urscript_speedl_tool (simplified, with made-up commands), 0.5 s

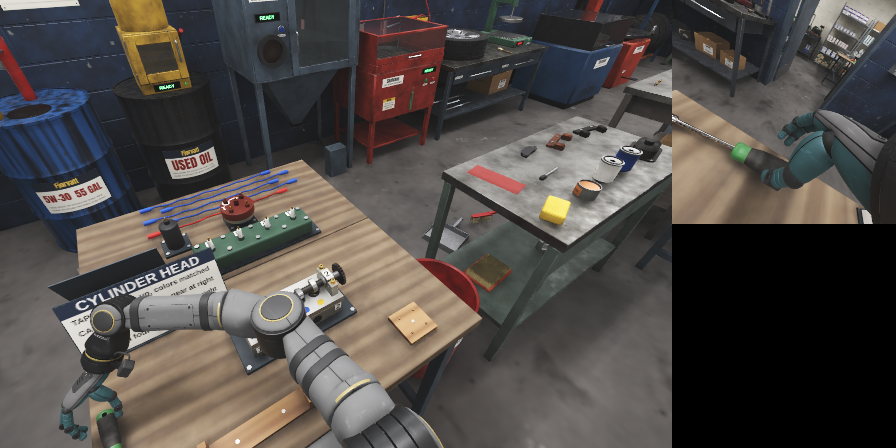R -448 691 225, 19 94 -28, -84 1 -54, 46, tips 13 10 104, 20 69 105, 5 69 105. Base. Camera 753, 0 65 76, 100 0 0

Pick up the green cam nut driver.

speedl(in_tool([-0.008, 0.004, 0.032, 0.05, 0.00, -0.15]), a=5)
rq_move(108)
set_thumb([0.000, 0.000, 0.000])
set_index([0.000, 0.000, 0.000])
set_middle([0.000, 0.000, 0.000])
set_base([0.000, 0.000, 0.000])
